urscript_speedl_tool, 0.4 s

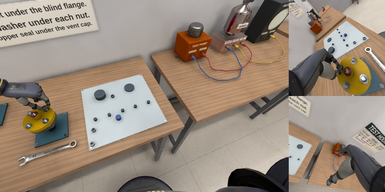R 215 94 397, 0 100 0, -17 0 99, 96, tips 15 -12 123, 21 106 124, 4 106 125, -13 107 122, -28 104 102. L -425 470 307, 0 100 0, -91 0 -42, 5, tips 16 -34 124, 15 -63 125, 7 -44 63, -10 -42 56, -22 -42 51. Camera 602, 0 79 61, 100 0 0

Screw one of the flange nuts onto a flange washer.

speedl(in_tool([0.000, 0.000, 0.000, 0.00, 0.00, 0.00]), a=5) # right
rq_move(0) # right
set_thumb([0.000, 0.000, 0.000]) # right
set_index([0.000, 0.000, 0.000]) # right
set_middle([0.000, 0.000, 0.000]) # right
set_ring([0.000, 0.000, 0.000]) # right
set_little([0.000, 0.000, 0.000]) # right
speedl(in_tool([0.002, 0.001, -0.002, 0.00, 0.00, 0.13]), a=5) # left
rq_move(255) # left
set_thumb([0.000, 0.000, 0.000]) # left
set_index([0.000, 0.000, 0.000]) # left
set_middle([0.000, 0.000, 0.000]) # left
set_ring([0.000, 0.000, 0.000]) # left
set_little([0.000, 0.000, 0.000]) # left
